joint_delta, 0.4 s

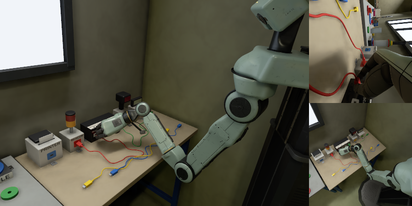R joints 29 17 111 42 -82 -96, 673 -164 50, 69 -28 -67, 43 90 7, 5, tips 18 38 149, 21 70 150, 8 54 75, -14 52 67. Torso joints 511. Base. Camera 283 722 666, 14 -91 -40, -98 -19 10

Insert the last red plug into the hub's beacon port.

R482478524458540533495t502509498i501491497r500500500 B500500500
